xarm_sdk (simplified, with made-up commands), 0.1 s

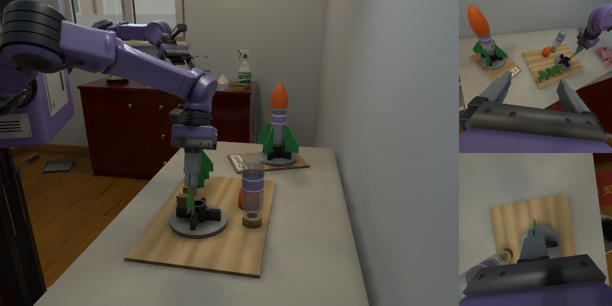R 484 -385 145, -14 -38 -91, -93 36 0, 2. L 516 82 310, 41 -68 -61, -81 -58 10, 94. Base. Camera 437 -1103 486, 17 92 -36, 98 -18 0
right.set_servo_cartesian([483.5, -385.0, 145.0, -179.9, -24.1, -110.9])
right.set_gripper_position(19)
left.set_servo_cartesian([516.2, 81.6, 309.6, 170.7, -52.1, -47.2])
left.set_gripper_position(850)
base.move(0.0, 0.0, 0.0)

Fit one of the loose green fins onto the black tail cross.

right.set_servo_cartesian([485.1, -384.4, 144.8, -180.0, -24.1, -110.9])
right.set_gripper_position(0)
left.set_servo_cartesian([516.1, 81.4, 309.6, 170.7, -52.1, -47.2])
